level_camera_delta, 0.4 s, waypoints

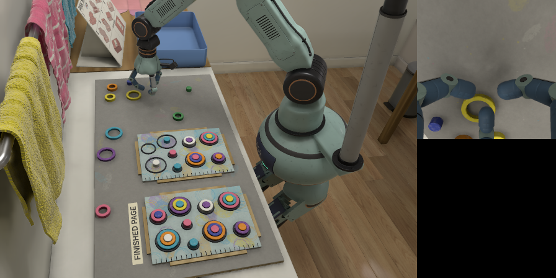R -150 783 1078, 0 100 -1, -55 -1 -83, 27, tips 0 -22 133, 19 11 132, -18 11 133. Base. Camera 839, 6 68 73, 100 -9 0

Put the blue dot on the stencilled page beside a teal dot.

R424507584501500501499t500500500i500500500m501500499 B500500500
